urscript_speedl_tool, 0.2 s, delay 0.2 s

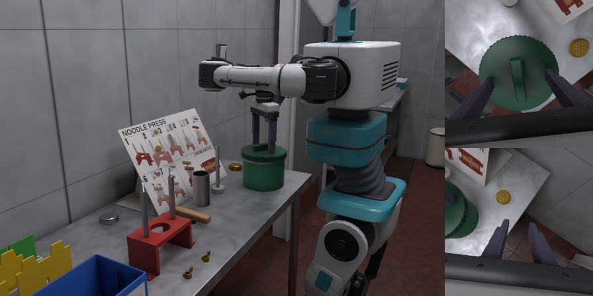R 189 357 1609, -47 88 3, 5 0 100, 40. L 148 412 1384, 0 100 0, -41 0 91, 104. Base. Camera 564, 0 29 96, 100 1 0

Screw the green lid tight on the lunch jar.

speedl(in_tool([0.000, 0.000, 0.000, 0.00, 0.00, 0.00]), a=5) # right
rq_move(175) # right
speedl(in_tool([0.000, 0.000, 0.000, 0.00, 0.00, 0.00]), a=5) # left
rq_move(130) # left
set_base([0.000, 0.000, 0.00])
